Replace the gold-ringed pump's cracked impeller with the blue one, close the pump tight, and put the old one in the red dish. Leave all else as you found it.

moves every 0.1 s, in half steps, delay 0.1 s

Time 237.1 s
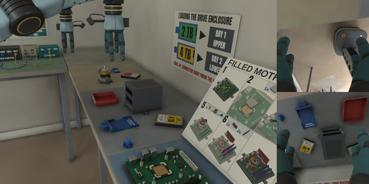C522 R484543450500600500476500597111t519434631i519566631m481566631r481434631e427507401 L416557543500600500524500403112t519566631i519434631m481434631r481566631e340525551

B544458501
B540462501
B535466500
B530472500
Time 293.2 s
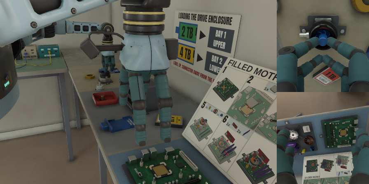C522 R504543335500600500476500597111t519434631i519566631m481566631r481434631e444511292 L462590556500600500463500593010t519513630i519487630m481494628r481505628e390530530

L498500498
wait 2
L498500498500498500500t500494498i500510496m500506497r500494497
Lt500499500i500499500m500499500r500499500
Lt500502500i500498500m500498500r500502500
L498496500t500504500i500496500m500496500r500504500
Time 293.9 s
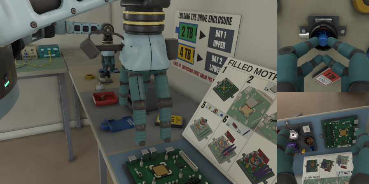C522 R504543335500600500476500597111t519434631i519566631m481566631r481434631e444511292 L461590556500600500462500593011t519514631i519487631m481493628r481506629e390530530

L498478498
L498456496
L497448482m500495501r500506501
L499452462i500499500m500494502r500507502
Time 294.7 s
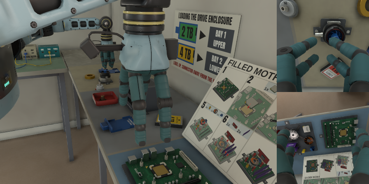C522 R503543335500600500476500597111t519434631i519566631m481566631r481434631e444511292 L462581549500600500462500593020t519518631i519482631m481484630r481515630e387529530

L497542398
L496552416
L496542448t500501500
L498522474
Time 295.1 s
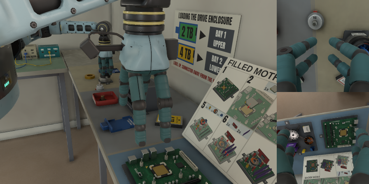C522 R504543335500600500476500597111t519434631i519566631m481566631r481434631e444511292 L461586529500600501462499593020t519518631i519482631m481482631r481518631e385530530

hold
hold
hold
L486506495t500506500i500493500m500493500r500507500
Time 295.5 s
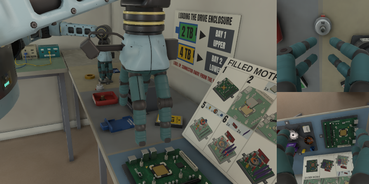C522 R504543335500600500476500597111t519434631i519566631m481566631r481434631e444511292 L461589526500600500462500593021t519519631i519482631m481482631r481518631e385531530

L477512490t500511500i500488500m500489500r500511500
L479516491
L486518493
L494522496i500497500
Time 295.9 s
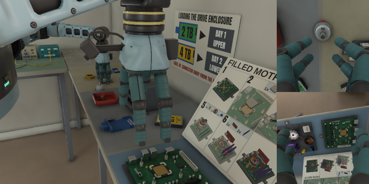C522 R503543335500600500476500597111t519434631i519566631m481566631r481434631e444511292 L459591525500600500462500593040t519529631i519472631m481472631r481528631e382532530

L498526498
L498530500e506498498
L498532500e506496498
L498528500
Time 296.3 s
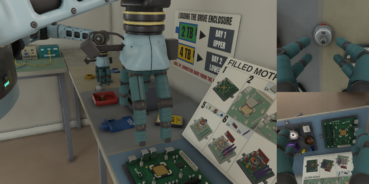C522 R504543335500600500476500597111t519434631i519566631m481566631r481434631e444511292 L458596524500600500462500593043t519530631i519471631m481471631r481529631e383532530

L498522500
L498512500
L498506500
hold
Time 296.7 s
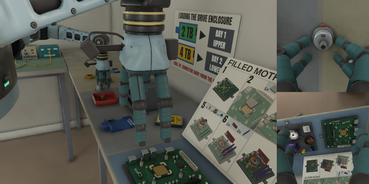C522 R504543335500600500476500597111t519434631i519566631m481566631r481434631e444511292 L458600524500600500462500593043t519530631i519471631m481471631r481529631e383532530

hold
hold
Lt500488500i500511500m500512500r500488500
hold
Lt500488500i500512500m500512500r500488500
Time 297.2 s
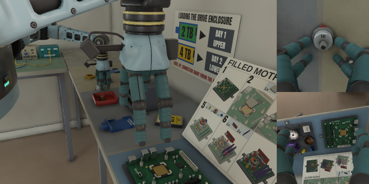C522 R504543335500600500476500597111t519434631i519566631m481566631r481434631e444511292 L458600524500600500462500593034t519525631i519475631m481475631r481525631e383532530

Lt500499499i500504499m500504499r500497499
Lt500495497i500512496m500508496r500493496
Lt500490496i500519493m500514494r500487494
L498486500t500488496i500519493m500514494r500486494
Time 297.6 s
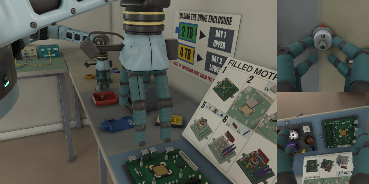C522 R504543335500600500476500597111t519434631i519566631m481566631r481434631e444511292 L458600524500600500462500593029t519522631i519478631m481485630r481516629e383532530

L498460498t500486496i500520493m500511495r500488496
L498434498t500486496i500520493r500494498
L498414500t500490498i500514496m500499501r500501501
L499410514t500489497i500517495m500501500r500499500
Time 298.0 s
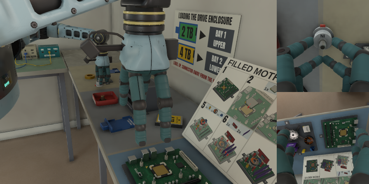C522 R504543335500600500476500597111t519434631i519566631m481566631r481434631e444511292 L458593524500600500462500593027t519521630i519478631m481494626r481507626e382532530

L502414536500502500500t500488496i500519493m500503499r500497499
L506432565t500487495i500521492m500506497r500495497
L510458591t500487496r500495498
L509480609m500505498
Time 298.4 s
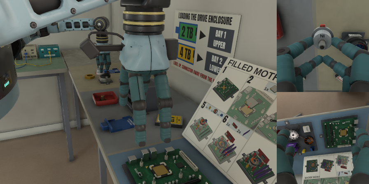C522 R504543335500600500476500597111t519434631i519566631m481566631r481434631e444511292 L459579532500600500463500593027t519521630i519477631m481494626r481506626e382530530

L508494617
L507504607502502500500
L506516587
L504528558
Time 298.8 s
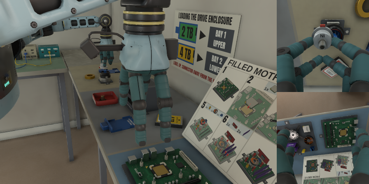C522 R504543335500600500476500597111t519434631i519566631m481566631r481434631e444511292 L461578551500600499463501593027t519521631i519478631m481494627r481507627e387528530

L502538530e516500499
L499536512e504498498
L498522502e504498500
hold
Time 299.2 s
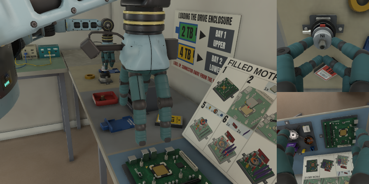C522 R504543335500600500476500597111t519434631i519566631m481566631r481434631e444511292 L461584556500600500464500593027t519521631i519478631m481494627r481507627e390528530

Lt500491497i500516495m500499500r500501500
Lt500495499i500510497m500494502r500506502
hold
Lt500494499
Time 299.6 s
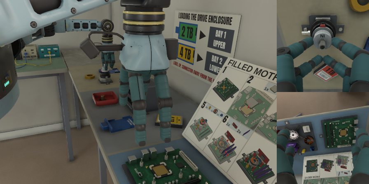C522 R504543335500600500476500597111t519434631i519566631m481566631r481434631e444511292 L461585557500600500464500593028t519522631i519477631m481491627r481509627e390528530

L498502500497500508500m500498501r500502501
L500504500495500514500
L502506500493500520500
L502506500493500520500
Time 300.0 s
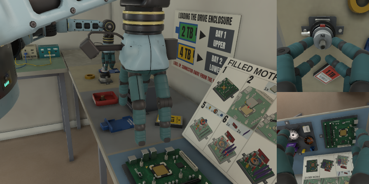C522 R503543335500600500476500597111t519434631i519566631m481566631r481434631e444511292 L461586557495600498464500593028t519522631i519477631m481488629r481512629e392528529

L502506500495500514500
L500506498
L502504500
L502502502
